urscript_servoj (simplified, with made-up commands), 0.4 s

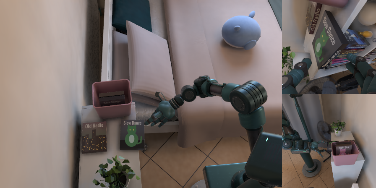R joints -28 31 109 -65 15 114, 339 497 49, -35 80 -48, 41 -34 -85, 70, tips 0 -45 145, 35 103 129, 12 42 146, -12 43 147, -35 102 129. Camera -222 589 1241, 53 -4 -85, -9 -100 0
servoj([-0.4843, 0.5382, 1.9079, -1.1271, 0.2590, 1.9840])
rq_move(113)
set_thumb([0.000, -0.045, 0.145])
set_index([0.035, 0.103, 0.129])
set_middle([0.012, 0.042, 0.146])
set_ring([-0.012, 0.043, 0.147])
set_little([-0.035, 0.102, 0.129])

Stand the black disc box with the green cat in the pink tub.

servoj([-0.4228, 0.7037, 1.8980, -1.2767, 0.1374, 2.0664])
rq_move(115)
set_ring([-0.012, 0.044, 0.147])
set_little([-0.035, 0.103, 0.129])
